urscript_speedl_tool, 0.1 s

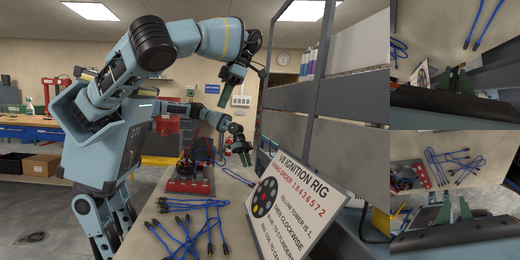R 89 12 632, -31 95 -1, 6 0 -100, 21. L 296 328 967, 26 82 -50, 90 -2 44, 21. Base. Camera 455, 1 16 99, 100 -5 0

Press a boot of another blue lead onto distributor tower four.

speedl(in_tool([0.000, 0.000, 0.000, 0.00, 0.00, 0.00]), a=5) # right
rq_move(206) # right
speedl(in_tool([0.116, 0.090, 0.077, -0.06, -0.52, -0.10]), a=5) # left
rq_move(206) # left
set_base([0.000, 0.000, 0.00])
